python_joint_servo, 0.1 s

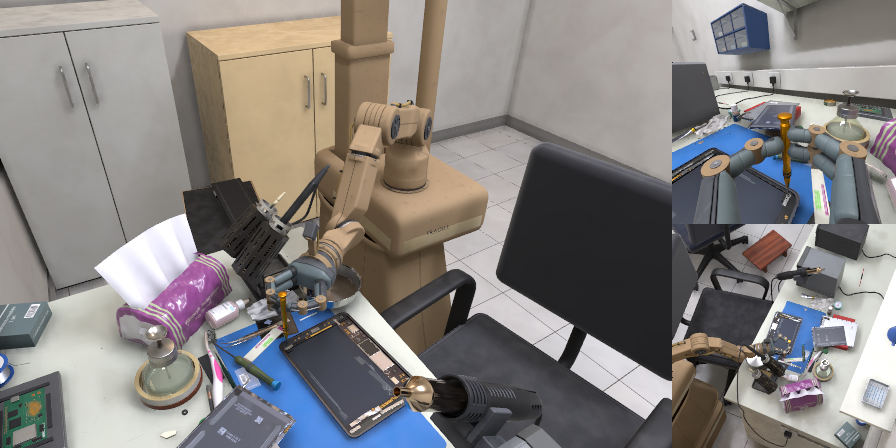R joints 54 62 83 17 -65 109, 404 -476 843, 60 -80 1, -80 -60 -1, 2, tips 0 -7 107, 10 10 110, -10 9 110. Torso joints 274. Camera 892 -659 1337, -73 40 -55, 49 87 0
arm.servo_j([0.951, 1.079, 1.455, 0.288, -1.143, 1.901])
arm.gripper.move(0.002)
arm.move_thumb(0.000, -0.007, 0.107)
arm.move_index(0.010, 0.010, 0.110)
arm.move_middle(-0.010, 0.009, 0.110)
torso.move(0.274)

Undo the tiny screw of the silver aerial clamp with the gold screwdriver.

arm.servo_j([0.987, 1.089, 1.441, 0.172, -1.148, 1.962])
arm.gripper.move(0.000)
arm.move_thumb(0.000, 0.008, 0.089)
arm.move_index(0.010, -0.002, 0.103)
arm.move_middle(-0.010, -0.003, 0.105)
